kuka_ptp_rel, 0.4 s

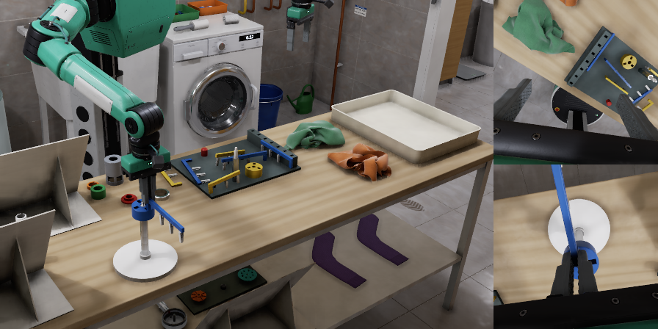R joints 94 61 -114 57 -77 73 17, 639 -647 218, 1 0 -100, -39 -92 -1, 7. L joints 98 31 -87 85 96 -98 55, 652 149 416, 0 0 -100, 0 -100 0, 110. Torso joints 761. Base. Camera 1459 -1650 1017, -42 77 -48, 87 50 4

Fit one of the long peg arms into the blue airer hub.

R: PTP_REL {A1 0.14, A2 0.57, A3 -0.01, A4 0.57, A5 -0.21, A6 -0.02, A7 0.02}
R: GRIP(0.3)
